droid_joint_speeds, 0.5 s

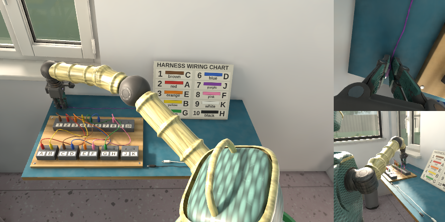R joints 113 8 20 42 -25 -71 -31, 1039 -245 20, 5 -4 -100, -64 77 -6, 11. Torso joints 465. Base. Camera 105 245 931, 37 -62 -69, -81 -58 10

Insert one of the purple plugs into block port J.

[0.04, 0.00, -0.02, 0.03, -0.01, -0.02, 0.00, 1.00, 0.000, 0.000, 0.000, 0.000]
